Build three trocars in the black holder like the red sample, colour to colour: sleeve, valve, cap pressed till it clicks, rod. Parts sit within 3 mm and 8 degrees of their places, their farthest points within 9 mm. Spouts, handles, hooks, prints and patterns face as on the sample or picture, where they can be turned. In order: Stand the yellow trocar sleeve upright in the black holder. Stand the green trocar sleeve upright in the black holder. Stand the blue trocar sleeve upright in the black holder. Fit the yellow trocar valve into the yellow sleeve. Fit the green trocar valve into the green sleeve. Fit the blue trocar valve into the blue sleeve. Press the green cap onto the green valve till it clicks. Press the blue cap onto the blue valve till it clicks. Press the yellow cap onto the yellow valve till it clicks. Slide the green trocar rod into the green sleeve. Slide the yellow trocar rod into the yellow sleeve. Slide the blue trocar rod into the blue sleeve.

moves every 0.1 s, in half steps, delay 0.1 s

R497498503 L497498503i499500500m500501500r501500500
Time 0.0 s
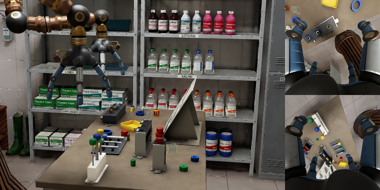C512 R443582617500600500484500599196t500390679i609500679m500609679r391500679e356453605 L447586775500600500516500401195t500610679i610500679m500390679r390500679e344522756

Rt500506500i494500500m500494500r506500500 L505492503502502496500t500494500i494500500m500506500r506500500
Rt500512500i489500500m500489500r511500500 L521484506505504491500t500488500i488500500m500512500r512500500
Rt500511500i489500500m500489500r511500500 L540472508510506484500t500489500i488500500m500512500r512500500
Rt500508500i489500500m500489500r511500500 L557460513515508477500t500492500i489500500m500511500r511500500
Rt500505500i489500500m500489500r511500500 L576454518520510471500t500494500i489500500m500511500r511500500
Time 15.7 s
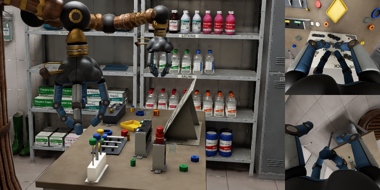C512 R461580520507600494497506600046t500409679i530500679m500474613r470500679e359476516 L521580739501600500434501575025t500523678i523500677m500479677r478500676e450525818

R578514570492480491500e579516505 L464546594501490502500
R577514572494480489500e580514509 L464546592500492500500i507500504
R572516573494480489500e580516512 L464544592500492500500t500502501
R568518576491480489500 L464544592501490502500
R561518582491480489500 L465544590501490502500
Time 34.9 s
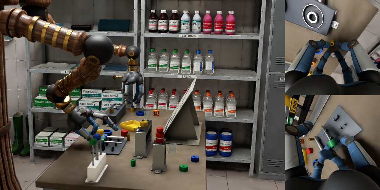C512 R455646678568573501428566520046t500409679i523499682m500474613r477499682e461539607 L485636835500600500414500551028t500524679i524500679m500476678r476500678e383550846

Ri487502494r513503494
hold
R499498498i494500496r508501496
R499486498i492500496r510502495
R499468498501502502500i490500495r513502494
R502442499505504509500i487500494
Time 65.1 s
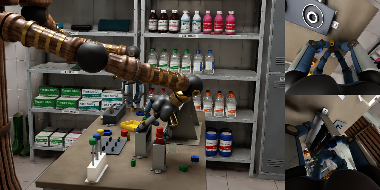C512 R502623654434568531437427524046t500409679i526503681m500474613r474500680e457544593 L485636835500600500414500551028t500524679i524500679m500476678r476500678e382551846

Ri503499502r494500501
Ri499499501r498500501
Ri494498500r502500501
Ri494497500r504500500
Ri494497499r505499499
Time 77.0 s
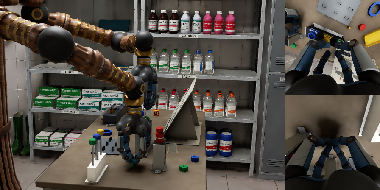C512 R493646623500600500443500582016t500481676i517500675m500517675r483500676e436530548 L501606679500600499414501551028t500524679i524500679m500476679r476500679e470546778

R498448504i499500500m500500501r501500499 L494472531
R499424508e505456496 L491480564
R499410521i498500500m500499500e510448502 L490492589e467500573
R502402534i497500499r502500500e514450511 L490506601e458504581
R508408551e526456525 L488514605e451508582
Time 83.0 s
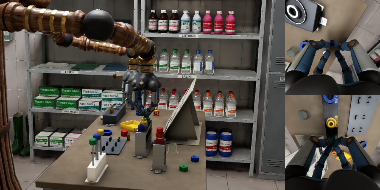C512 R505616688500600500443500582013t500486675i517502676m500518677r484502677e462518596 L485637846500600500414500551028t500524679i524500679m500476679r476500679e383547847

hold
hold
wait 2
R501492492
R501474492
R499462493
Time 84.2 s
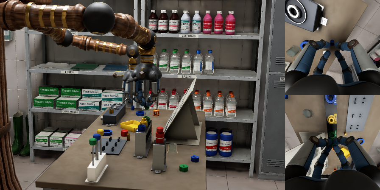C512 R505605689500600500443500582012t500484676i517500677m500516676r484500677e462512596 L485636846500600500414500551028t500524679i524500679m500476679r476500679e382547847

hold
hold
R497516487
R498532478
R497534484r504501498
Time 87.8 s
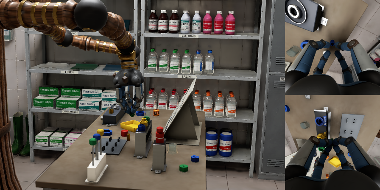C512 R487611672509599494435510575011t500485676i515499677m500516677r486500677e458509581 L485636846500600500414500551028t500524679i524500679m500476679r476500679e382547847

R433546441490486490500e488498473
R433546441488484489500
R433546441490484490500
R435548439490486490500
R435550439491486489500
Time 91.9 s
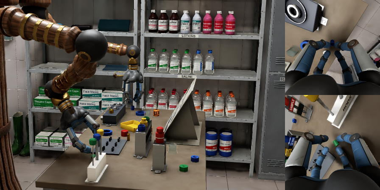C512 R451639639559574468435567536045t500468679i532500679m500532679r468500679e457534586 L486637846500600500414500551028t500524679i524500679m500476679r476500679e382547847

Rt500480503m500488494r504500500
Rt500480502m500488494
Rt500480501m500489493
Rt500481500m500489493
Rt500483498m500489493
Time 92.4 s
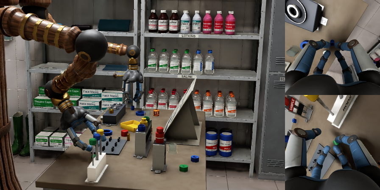C512 R451639639559574468435567536061t500434683i525500679m500514671r475500679e457534586 L486637846500600500414500551028t500524679i524500679m500476679r476500679e382547847

Rt500485497m500490492
Rt500487497m500490492
Rt500492498m500490492
Rm500491491
Rm500491491
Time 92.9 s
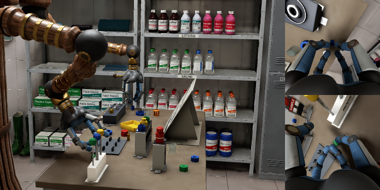C512 R451639639559574468435567536068t500410679i525500679m500498659r475500679e457534586 L486637846500600500414500551028t500524679i524500679m500476679r476500679e382547847

Rm500492491
Rm500492490
Rm500492490
Rm500493490
Rm500493490
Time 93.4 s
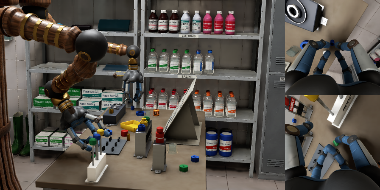C512 R451639639559574468435567536057t500409679i525500679m500485644r475500679e457534586 L486637846500600500414500551028t500524679i524500679m500476679r476500679e382547847

Rm500494490
Rm500494489
Rm500495489
Rm500496490
Rm500497492
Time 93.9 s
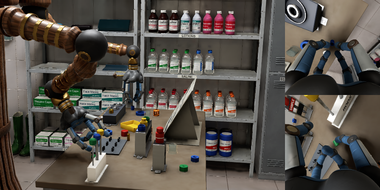C512 R451639639559574468435567536047t500409679i525500679m500476629r475500679e457534586 L486637846500600500414500551028t500524679i524500679m500476679r476500679e382547847

Rm500499493
Rm500500495
Rm500500495
Rm500500495
hold
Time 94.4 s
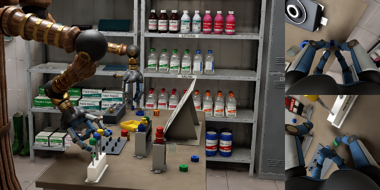C512 R451639639559574468435567536045t500409679i525500679m500474617r475500679e457534586 L486637846500600500414500551028t500524679i524500679m500476679r476500679e382547847

Rm500501497
R498512501500506500500
R499530506498512501500
R499538506498510501500
R498538501
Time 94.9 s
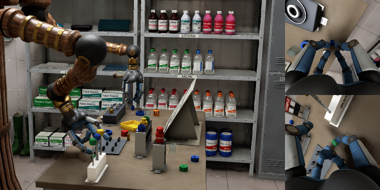C512 R451642640557574465436567538046t500409679i525500679m500474613r475500679e457538587 L485637846500600500414500551028t500524679i524500679m500476679r476500679e382547847

R499528498502502499500
R497514497
R497504497
hold
R497500500
hold
Ri495500500r505500500
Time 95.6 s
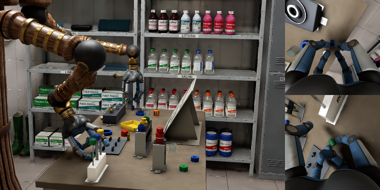C512 R451649640556574464437567540046t500409679i525500679m500474613r475500679e456543589 L486637846500600500414500551028t500524679i524500679m500476679r476500679e382547847

Ri494500500r506500500
hold
Ri494500500r506500500
Ri494500500r506500500
Ri494500499r506500499
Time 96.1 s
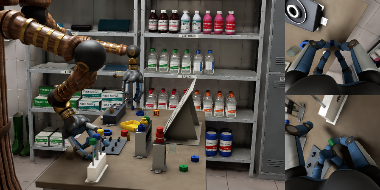C512 R451649640556574464437567540046t500409679i520500679m500474613r480500679e456543589 L486637846500600500414500551028t500524679i524500679m500476679r476500679e382547847

Ri494499499r506501499
Ri494499499r506501499
hold
Ri493501498r507502498
Ri491502496r509502497
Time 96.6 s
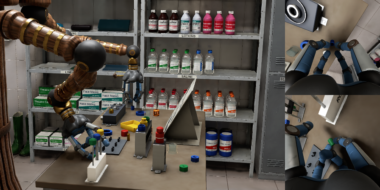C512 R451649641556574464437567540046t500409679i517499681m500474613r483500681e456543589 L486637846500600500414500551028t500524679i524500679m500476679r476500679e382547847

Ri488503494r511502495
hold
hold
R497494497i495501497
R499482498i494502497e506482501
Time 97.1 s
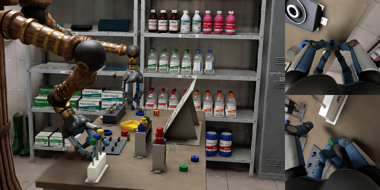C512 R451649641557574464437567540046t500409679i516499681m500474613r483500682e456543589 L486637846500600500414500551028t500524679i524500679m500476679r476500679e382547847

R505464503506506498500i493501496
R514450511513514494500i490501495r508500496
R526446523521522491500i488500494r507500496
R538448534528532487500r506500496
R546452537537540482500
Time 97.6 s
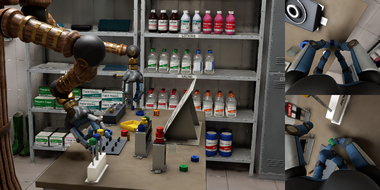C512 R454639644556576466444565552046t500409679i516501681m500474613r484502682e455538584 L486637846500600500414500551028t500524679i524500679m500476679r476500679e382547847

R549456540543546480500
R549458540548550479500
R549458540551552477500e474544477
R549458540554556474500e473552486
R550458542555558473500
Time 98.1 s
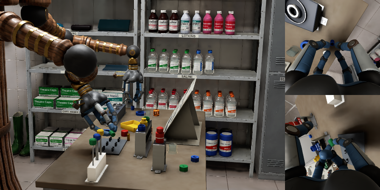C512 R467627654555579472483544588046t500409679i514501680m500474613r482502682e449547575 L486637846500600500414500551028t500524679i524500679m500476679r476500679e382547847

R548460543557560472500
R548462543558562473500
R548462543558562473500
R548462543557560472500e474568534
R548464543557558472500e477560545
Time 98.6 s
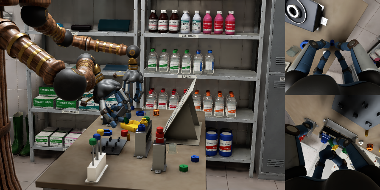C512 R483615668560578481549484586046t500409679i514501680m500474613r482502682e440567577 L486637846500600500414500551028t500524679i524500679m500476679r476500679e382547847

R548464546555558473500e480558555
R549466548551554474500e487552563
R550468549547550475500e492544569
R547476544543546477500e493536565
R540486540540542480500e491530559
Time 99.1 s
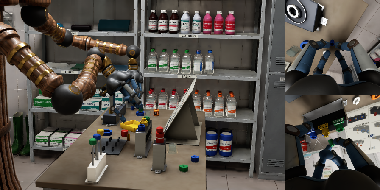C512 R498605681567572483573438529046t500409679i514501680m500474613r482502682e435582593 L486637846500600500414500551028t500524679i524500679m500476679r476500679e382547847

R524500527533536481500e484530544
R507512512527528483500e476532525
R498514504518516488500
hold
R497500500502500499500
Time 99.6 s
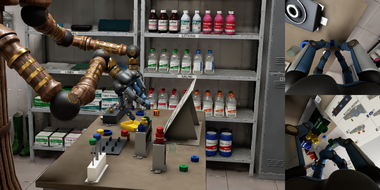C512 R505606686572567482566426486046t500409679i514501680m500474613r482502682e430591603 L486637846500600500414500551028t500524679i524500679m500476679r476500679e382547847

R497498500
hold
R491510505503500500500
R483526511508500501500
R484532508
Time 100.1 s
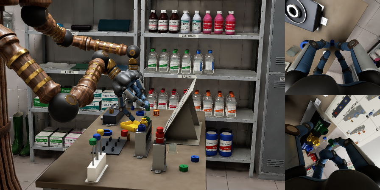C512 R504608688572568483566427484046t500409679i514501680m500474613r482502682e429592603 L486637846500600500414500551028t500524679i524500679m500476679r476500679e382547847

R491530502
R497524500e495504497
R497518497
R497516497
R497516500
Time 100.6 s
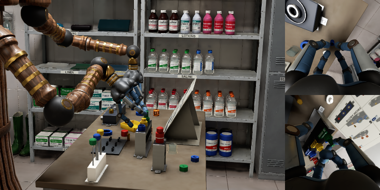C512 R502615688572568485566427483046t500409679i514501680m500474613r482502682e425595602 L486637846500600500414500551028t500524679i524500679m500476679r476500679e382547847

R497514500
R497510497
R497504497
hold
hold
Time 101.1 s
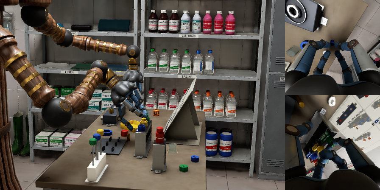C512 R502619688571568485566427483046t500409679i514501680m500474613r482502682e424596602 L486637846500600500414500551028t500524679i524500679m500476679r476500679e382547847

Ri506500501r496500501
Rr494500500
hold
Ri506500500
Ri506500500r499499499
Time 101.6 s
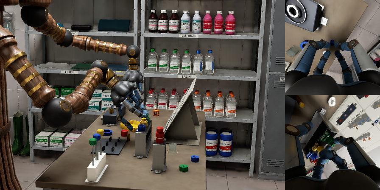C512 R502619689571568485566427483046t500409679i520501681m500474613r477503682e424596602 L486637846500600500414500551028t500524679i524500679m500476679r476500679e382547847

Ri506500500r499498499
Ri503500499r498498499
Rr499499499
Ri500499499r500499499
hold
Ri500500499
hold
L497500497
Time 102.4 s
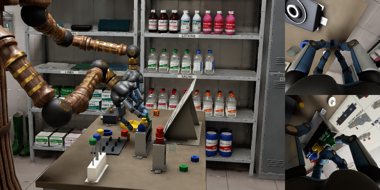C512 R502619689571568485566427483046t500409679i525500679m500474613r476500679e423596602 L486637846500600500414500551028t500524679i524500679m500476679r476500679e382547847

L496514498
L495528497
L497534497
L499532498
L499522498
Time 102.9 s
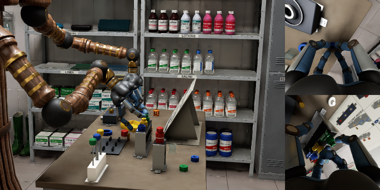C512 R502619689571568485566427483046t500409679i525500679m500474613r476500679e424596602 L485642845500600500414500551028t500524679i524500679m500476679r476500679e383550846

L497510497
hold
L497498500
hold
hold
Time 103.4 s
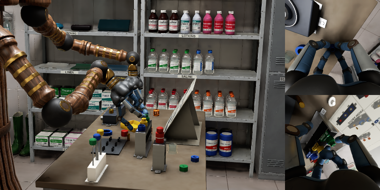C512 R502618688571568485566427483046t500409679i525500679m500474613r476500679e423596602 L485646845500600500414500551028t500524679i524500679m500476679r476500679e383552845

R499482498t500511500i506500500m500514532r493500499 L497498497t500498500i497500500m500503500r502500500
R499462498t500516500m500556565 L497500497t500495500i495500500m500505500r504500500
R500438497501502502500t500518500m500555558e530476509 Li494500500m500506500r505500500
R503420495504504505500t500513500e540466511 Lt500495500i494500500m500506500r505500500e507494502
R519412485505506506500t500510500e543462514 Lt500496500r505500500
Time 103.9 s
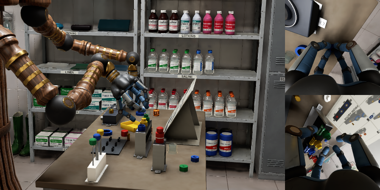C512 R503608688571569485567428482075t500427679i530500679m500521675r470500678e427594603 L485646845500600500414500551018t500519679i519500679m500481679r480500679e383552845

R537418472506508511500t500511500e543460511 Lt500497498i494500496m500506496r505500497
R557446459507510512500t500512500e535464502 Lt500492494i486500491m500514491r513500492
R574478445509512514500t500512499e525472493 L499496498t500489493i483500489m500518489r516500490
R580506440510514515500t500512499e516478492 L499482498
R579522438510514515500t500512500e512482493 L498466491t500486492i479500487m500521487r521499487
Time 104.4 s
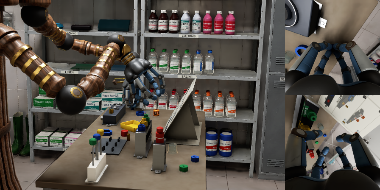C512 R517595678560578484572438470066t500445679i531500679m500531678r469500678e436585603 L485646845500600500414500551013t500517678i516500678m500484678r483501678e383551845

R573530435511514517500t500511500e511484491 L499456467t500485491i478500486m500522486r522499486
R567534430512516518500t500511500 L502454436r522500486
R558536422512518518500t500511500 L504460414m500523486
R548538417511516520500t500511500 L507468401500502500500
R539538412511516520500t500501499i495500498m500496498r505500498 L509474397e532500495
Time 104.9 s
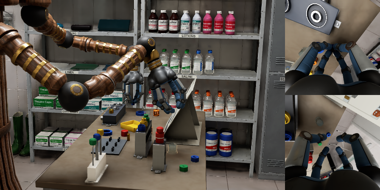C512 R536605659542589484576456453048t500463679i531500679m500531678r469500678e439581601 L486635830500600500414500551013t500517677i515500678m500484678r483500677e383548846

R528536408512518518500t500506496i486500494m500486494r514500494 L506476397e539500494
R515534405512518518500t500501500i501500500m500501500r499500500 L506476397e541508490
R507534404512516518500t500506499i495500498m500496498r504500498 L506476397498502501500e547508488
R504538404511516517500t500511497i489500495m500489495r511500495 L508476396e553506485
R500544405510516518500t500514494i481500490m500481490r519500490 L508476396e556508483
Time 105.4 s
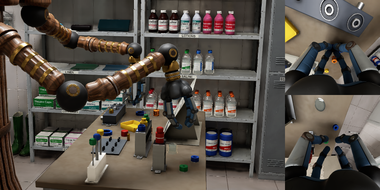C512 R542616634522597490574477437035t500470677i524500676m500524676r476500676e438579594 L489629802500600501415500552013t500517677i515500678m500484678r483500677e393549845

R498552412510514518500t500496503i510500504m500509504r491500504 L508476396497502500500e560506479
R499560423510514515500t500491505 L506478397
R498566444509512514500 L506478397500502500500
R498566466507510512500m500507503r493500503 L506478397
R499550483505510509500 L506476397e573506463
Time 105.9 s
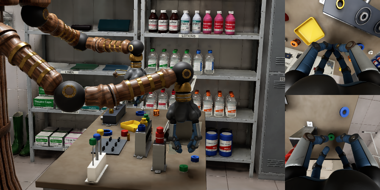C512 R542633614505600498567495426040t500470678i530500678m500529678r471500678e437578590 L492623773500600501415500553013t500517677i515500678m500484678r483500677e408551839

R499530493504508507500 L507476398498502501500e576502461
R496512498 L508476396e577504455
L506476394499502498500e578504450
L505476395e577502445
L506476397500502500500e576502441
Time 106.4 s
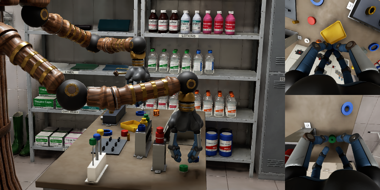C512 R541639613500600500564500423042t500469679i531500679m500531679r469500679e439577592 L494617744500600500416500554013t500517677i515500678m500484678r483500677e429552828

R499498498 L508476396e575502434
L508478396499502498500e572500431
L506478397499502498500e570496427
L506476397e567494424
L506476397498502501500e564494420
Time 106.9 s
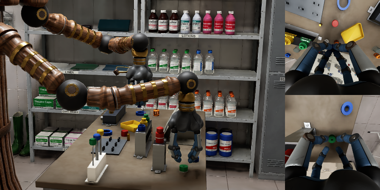C512 R542639613500600500564500423042t500469679i531500679m500531679r469500679e439577592 L497611715500600501417500556013t500517677i515500678m500484678r483500677e449551810

L506478397e559492418
L508476396499502498500e556490413
L506476397e552488411
L506476397499502498500e547486410
L506478397e542486406
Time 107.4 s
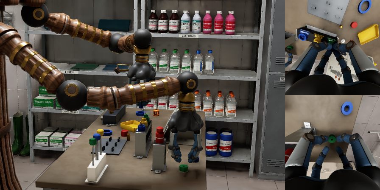C512 R542639612500600500564500423042t500469679i531500679m500531679r469500679e439577592 L500604686500600500418499557013t500517677i515500678m500484678r483500677e465548786

L506478397e536484406
L506482400499502498500e531484408
L506494410e523490414
L505508427e514496429
L501518458
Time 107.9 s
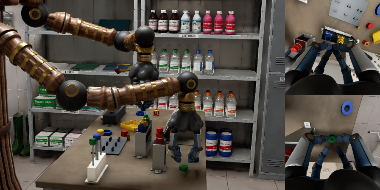C512 R542639612500600500564500423042t500469679i531500679m500531679r469500679e439577592 L502601659499600501418499558013t500517677i515500678m500484678r483500677e475544760

R497498503 L498522488t500484491i478499487m499522486r522501486
L498516504
hold
hold
Lt500485491i479500487r522501487
